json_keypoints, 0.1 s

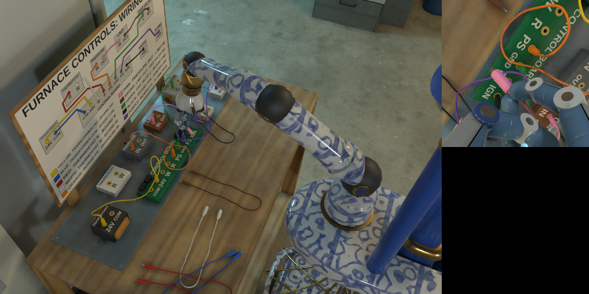R 638 -48 990, 11 14 -98, 99 11 13, 13, tips 0 28 100, 7 -2 141, -7 -2 141. Base. Camera 127 798 2071, 26 -58 -77, -91 -42 1
{"arm": {"points": [624.6, -64.9, 1108.5, 621.9, -49.5, 988.4, 654.1, -45.8, 992.6], "thumb": [0.0, 28.1, 100.4], "index": [7.5, -1.8, 141.4], "middle": [-6.8, -2.3, 140.9]}, "base": [0.0, 0.0, 0.000]}

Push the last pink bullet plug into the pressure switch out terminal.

{"arm": {"points": [662.4, -47.5, 1099.1, 686.1, -31.3, 981.4, 716.3, -24.4, 993.1], "index": [-7.4, -2.2, 133.4], "middle": [7.3, -3.4, 132.9]}}
